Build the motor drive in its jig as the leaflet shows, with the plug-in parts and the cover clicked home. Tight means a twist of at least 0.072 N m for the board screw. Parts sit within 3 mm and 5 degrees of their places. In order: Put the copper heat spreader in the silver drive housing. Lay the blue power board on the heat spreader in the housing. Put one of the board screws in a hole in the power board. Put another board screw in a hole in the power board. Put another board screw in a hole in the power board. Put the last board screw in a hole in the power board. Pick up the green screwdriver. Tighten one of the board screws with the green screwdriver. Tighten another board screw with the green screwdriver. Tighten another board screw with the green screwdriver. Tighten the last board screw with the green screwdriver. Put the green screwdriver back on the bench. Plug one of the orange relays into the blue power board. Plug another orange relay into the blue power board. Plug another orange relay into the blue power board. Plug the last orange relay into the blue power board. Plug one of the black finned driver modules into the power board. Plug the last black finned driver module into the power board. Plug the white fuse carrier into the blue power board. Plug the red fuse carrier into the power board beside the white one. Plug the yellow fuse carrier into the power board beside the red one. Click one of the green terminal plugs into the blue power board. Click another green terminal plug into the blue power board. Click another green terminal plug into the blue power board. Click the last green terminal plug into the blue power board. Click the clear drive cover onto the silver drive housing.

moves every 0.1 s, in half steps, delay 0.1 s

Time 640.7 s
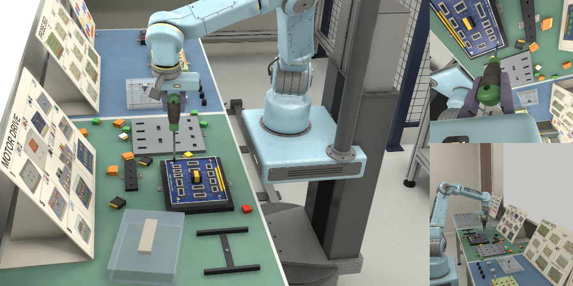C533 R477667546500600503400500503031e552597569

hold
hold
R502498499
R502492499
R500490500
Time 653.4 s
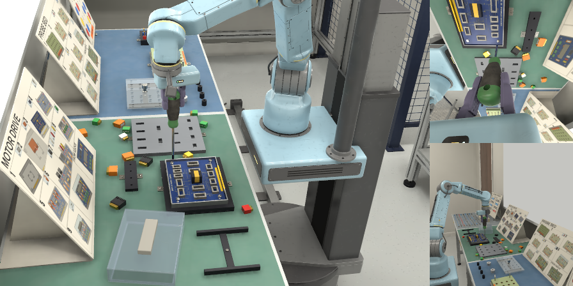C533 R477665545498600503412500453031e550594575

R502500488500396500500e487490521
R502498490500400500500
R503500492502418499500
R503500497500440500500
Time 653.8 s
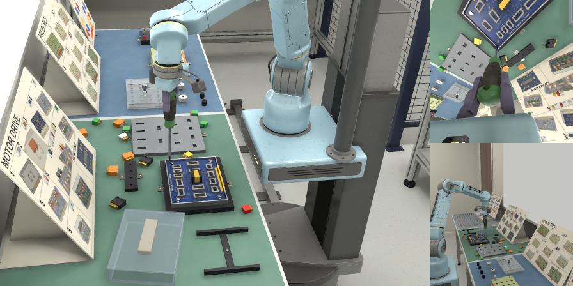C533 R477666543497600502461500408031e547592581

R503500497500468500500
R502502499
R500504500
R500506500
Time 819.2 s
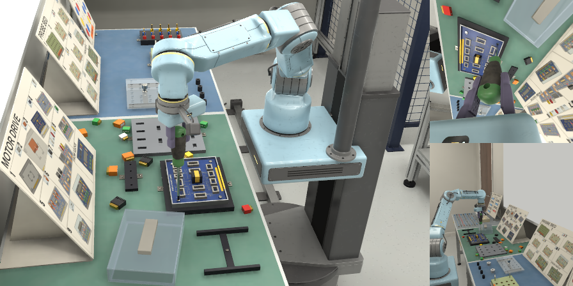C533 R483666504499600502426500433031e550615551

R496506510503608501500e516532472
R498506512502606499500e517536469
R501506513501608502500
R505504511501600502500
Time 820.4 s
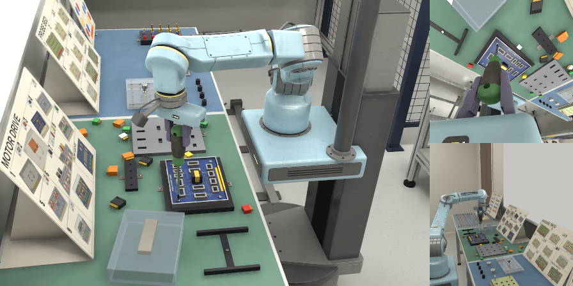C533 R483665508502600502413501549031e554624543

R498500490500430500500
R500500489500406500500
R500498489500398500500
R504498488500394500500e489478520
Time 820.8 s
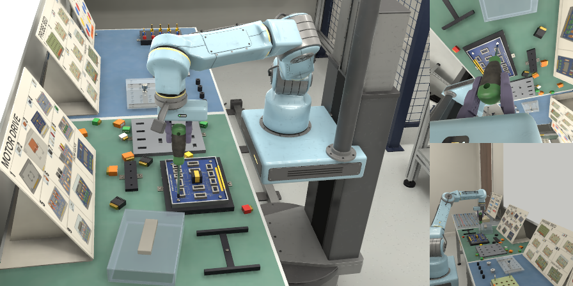C533 R482665506500600503401500490031e552619547

R504498490500396500500
R509498490500394500500
R510498492500394500500
R510500494500396500500
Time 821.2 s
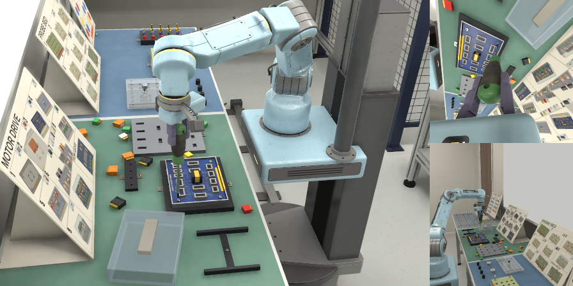C533 R484664503497600502438500421031e550614552

R511500495500396500500
R513500499500394500500e495478524
R513500501500394500500
R512498504500396500500
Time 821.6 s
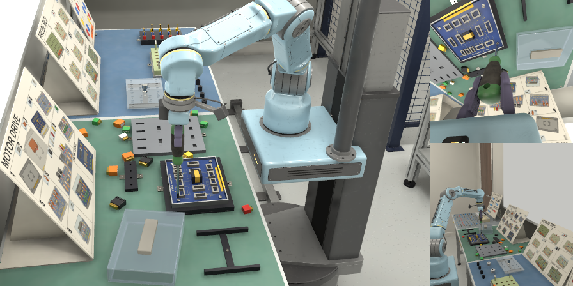C533 R486665503496600500514501401031e548608557

R511498506500396500500
R509500507500398500500
R507500506500416500500
R505498507500440500500
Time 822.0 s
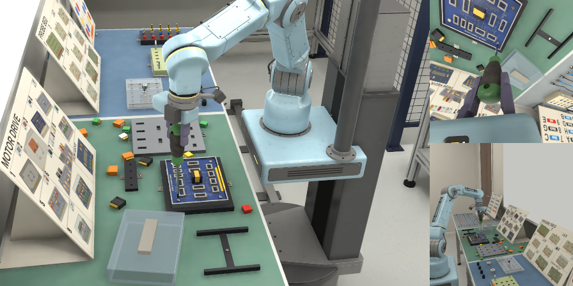C533 R488665504497600498578501438031e545603564

R503498503500468500500
R501502502
R500506500
R500506500
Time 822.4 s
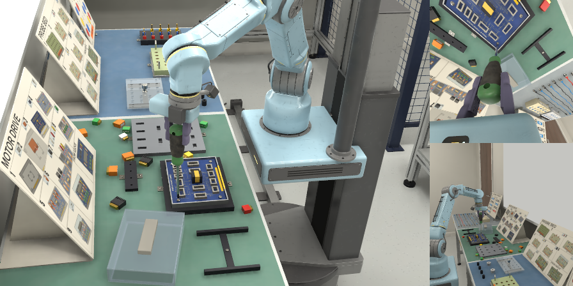C533 R489665505498600498589501455031e543602566

R500508500500500500500
R500510500500506500500e508504492
R498506496500538500500
R494504492500574500500
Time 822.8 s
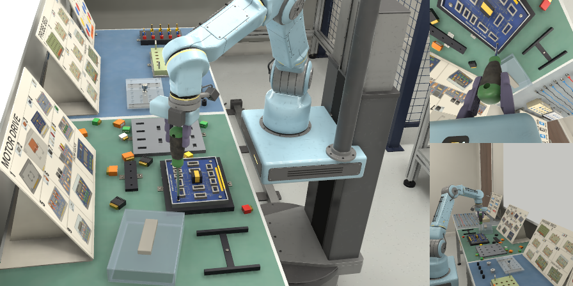C533 R489666505498600497587501450031e544602566

R492506490500590500500
R491506493500592500500
R489506494501592502500
R488506496500594500500e515524468
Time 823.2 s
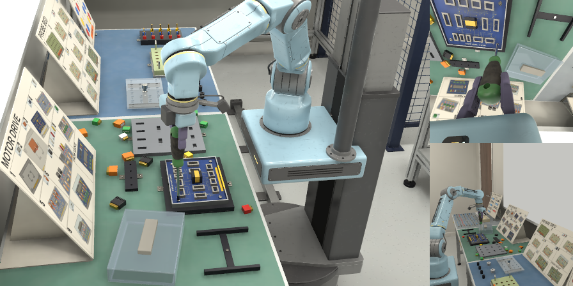C533 R487666503497600499538501408031e546606561

R488506498500594500500
R489506500501588502500
R494506500501554502500
R496506500500522500500
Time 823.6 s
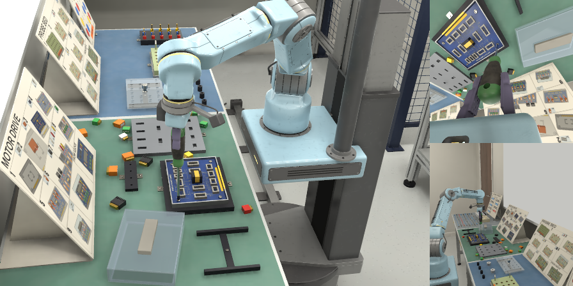C533 R485666503497600501476500403031e549610555

hold
hold
R496504502501540502500
R493504503501572502500
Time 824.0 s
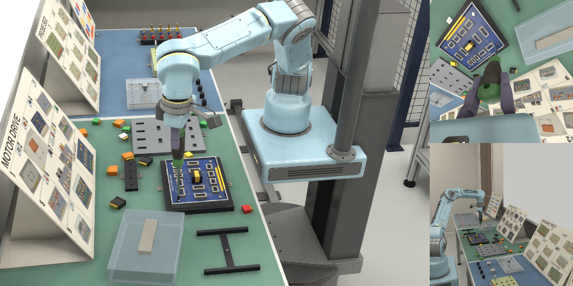C533 R485666503497600501469500405031e548611554

R493504503500554500500
R496504502500522500500
hold
hold
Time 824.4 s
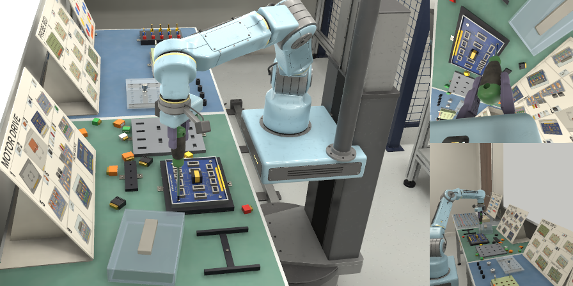C533 R484666503498600502442500418031e549613552

R500502500500496500500
R502500499500488500500
R502492499501490502500
R500482500
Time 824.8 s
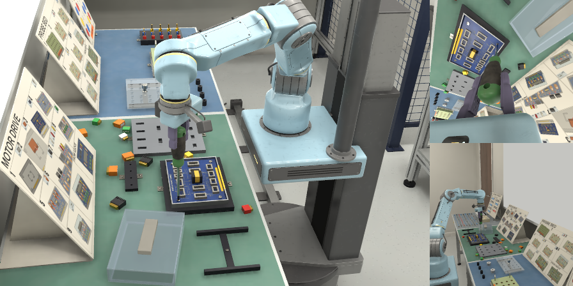C533 R484666503498600502447500415031e549613553

R500474500
R500474500
R500484500
hold
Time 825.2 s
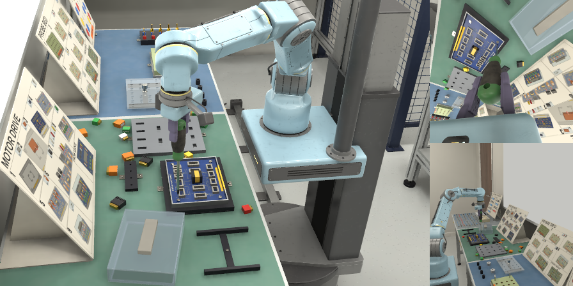C533 R484662503497600502447500415031e549611554

hold
hold
R500492500
R501486502499496498500
R506488515498488494500
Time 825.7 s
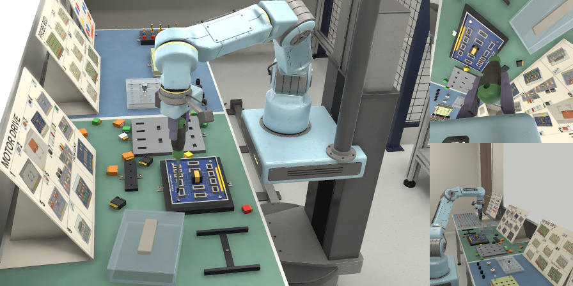C533 R484660503497600502448500415031e548611554

R512494530496478491500
R524496553494460485500e510456546
R535498574493444477500e507446564
R541498589495434472500e496446573
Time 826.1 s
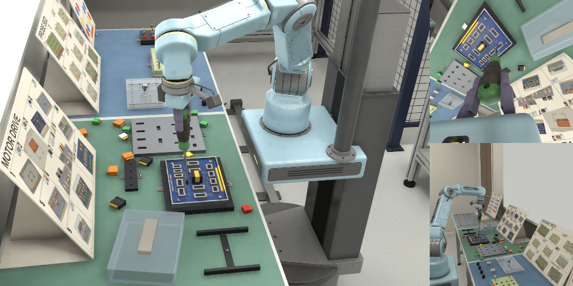C533 R487659510504600499464501407031e549605560

R542498597497428471500e489450574
R542496602501428471500e488460566
R542496602507428471500
R539498601512428471500
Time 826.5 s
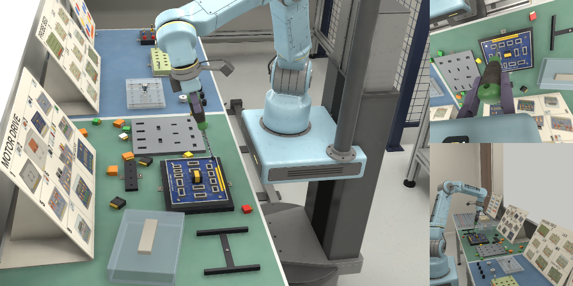C533 R497659533527596506522500403031e548594576

R539496601515428472500
R538496603518428475500
R535496605521426476500
R532496604525428481500
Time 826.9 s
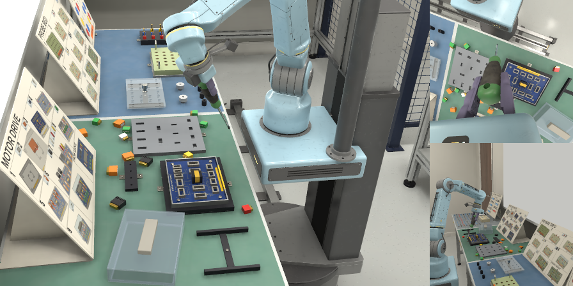C533 R506658556534588534570500429031e548589587

R532496604528428484500
R533496605530426488500
R529500603531428491500
R526520593529432497500
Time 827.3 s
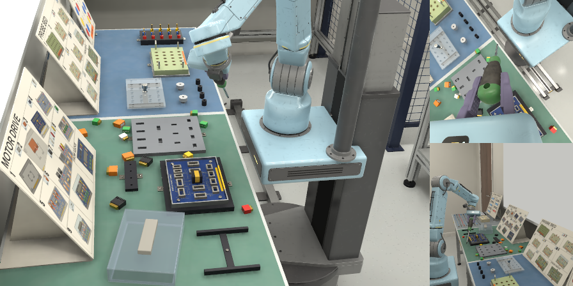C533 R512658576520576561595500469031e553584597

R519544579525440498500
R513572553518460501500
R509594531510476502500e498512449
R503594512504490500500e490520428
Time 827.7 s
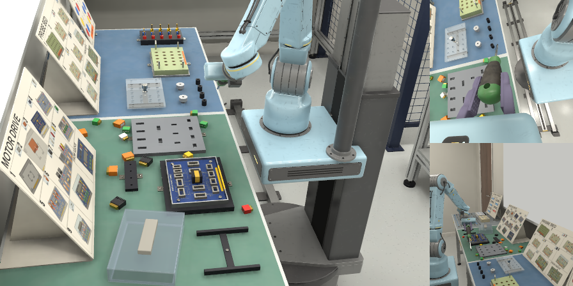C533 R517670593490563577599500513031e557582603

R501578502e485524433
R500552500
R502526499
R500514500
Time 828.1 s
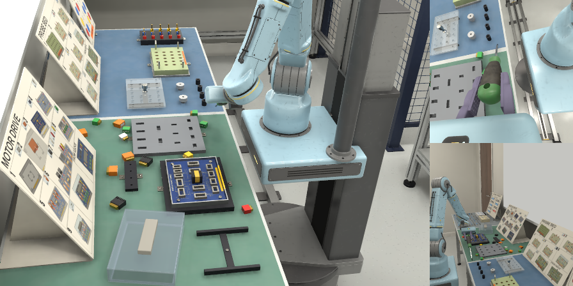C533 R518685594488562578599500516031e555586589

R499512498
R500514500
R500512500
R499510498
